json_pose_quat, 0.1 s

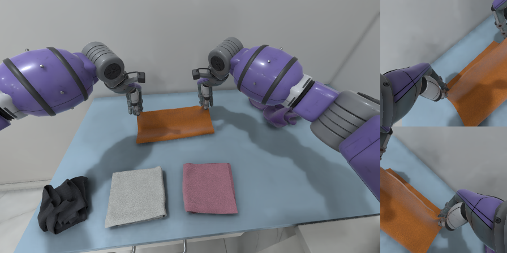R 649 -109 894, -15 -3 -99, 97 19 -16, 0, tips 15 39 124, 22 52 126, 4 50 125, -13 47 122. L 631 133 897, -17 1 -99, -98 9 17, 0, tips 14 -44 124, 23 -52 126, 4 -43 123, -13 -47 122. Base. Head -6 46. Camera 180 -8 1270, 69 -7 -72, -10 -100 0
{"right": {"position": [0.649, -0.109, 0.894], "rotation": [0.051, -0.632, -0.771, 0.061], "gripper": 0.000, "thumb": [0.015, 0.039, 0.124], "index": [0.022, 0.052, 0.126], "middle": [0.004, 0.050, 0.125], "ring": [-0.013, 0.047, 0.122]}, "left": {"position": [0.631, 0.133, 0.897], "rotation": [0.058, 0.672, -0.736, -0.060], "gripper": 0.000, "thumb": [0.014, -0.044, 0.124], "index": [0.023, -0.052, 0.126], "middle": [0.004, -0.043, 0.123], "ring": [-0.013, -0.047, 0.122]}, "base": [0.000, 0.000, 0.000], "head": [-0.098, 0.801]}

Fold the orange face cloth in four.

{"right": {"position": [0.662, -0.108, 0.880], "rotation": [0.055, -0.628, -0.773, 0.069], "thumb": [0.020, 0.071, 0.108], "index": [0.019, 0.031, 0.116], "middle": [0.005, 0.042, 0.120], "ring": [-0.013, 0.048, 0.122]}, "left": {"position": [0.644, 0.134, 0.883], "rotation": [0.064, 0.674, -0.733, -0.066], "thumb": [0.020, -0.076, 0.107], "index": [0.018, -0.029, 0.115], "middle": [0.005, -0.039, 0.120]}, "head": [-0.100, 0.801]}
